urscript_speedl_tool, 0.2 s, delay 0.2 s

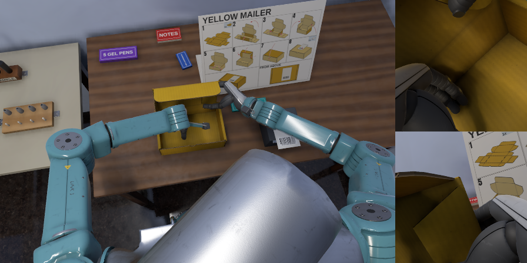R 37 831 415, -90 44 -6, -7 -1 100, 33, tips 16 21 125, 21 70 126, 4 69 125. L -43 931 338, 5 96 -29, 13 -30 -95, 42, tips 15 -20 125, 21 -77 125, 4 -76 126. Base. Camera 1736, 1 94 34, 100 -1 0

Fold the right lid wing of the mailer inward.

speedl(in_tool([0.002, -0.001, -0.002, 0.00, 0.00, 0.00]), a=5) # right
rq_move(177) # right
set_thumb([-0.003, 0.006, 0.000]) # right
set_index([0.000, 0.000, 0.000]) # right
set_middle([0.000, 0.000, 0.000]) # right
speedl(in_tool([0.000, 0.000, 0.000, 0.00, 0.00, 0.00]), a=5) # left
rq_move(112) # left
set_thumb([0.000, 0.000, 0.000]) # left
set_index([0.000, 0.000, 0.000]) # left
set_middle([0.004, 0.008, 0.000]) # left
set_base([0.000, 0.000, 0.00])
